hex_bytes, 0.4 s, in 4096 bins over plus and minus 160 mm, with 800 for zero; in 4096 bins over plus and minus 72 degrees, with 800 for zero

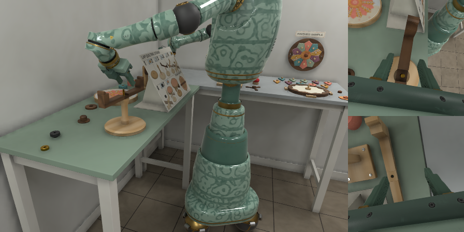R -60 353 1647, -31 95 6, 32 5 95, 74. L -184 243 937, 27 75 61, 91 1 -42, 50. Base. Camera 434, 1 38 92, 100 -2 0

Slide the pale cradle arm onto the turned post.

8C074C8D97BF7C280A5388008008008008008008B6800800800
